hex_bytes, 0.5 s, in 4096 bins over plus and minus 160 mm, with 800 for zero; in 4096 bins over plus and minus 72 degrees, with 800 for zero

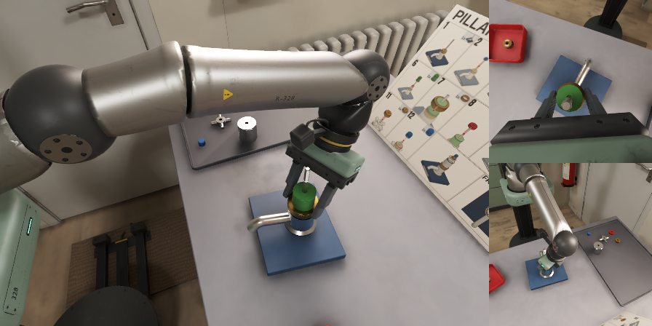R 68 432 268, -32 90 -31, -70 0 72, 54. Base. Camera 530, -7 76 64, 100 9 0

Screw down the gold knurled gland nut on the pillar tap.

7FF7F67FC8067F5802601800800800
